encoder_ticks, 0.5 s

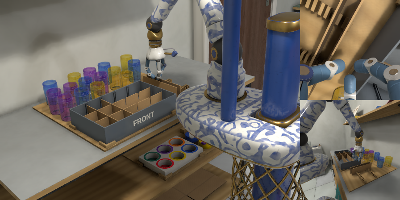R joints 23 35 18 109 -16 39 -85, 498 -66 120, 0 1 -100, 1 100 1, 15, tips 0 -17 145, 13 8 145, -14 8 145. Torso joints 589. Base. Camera -712 1104 803, 66 -61 -43, -70 -72 -5
2308,2451,2250,3283,1868,2488,1077,15,0,-17,145,13,8,145,-14,8,145,589,0,0,2048

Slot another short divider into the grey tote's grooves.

2370,2489,2241,3239,1858,2494,1008,21,0,-18,146,16,9,147,-16,9,146,589,0,0,2048
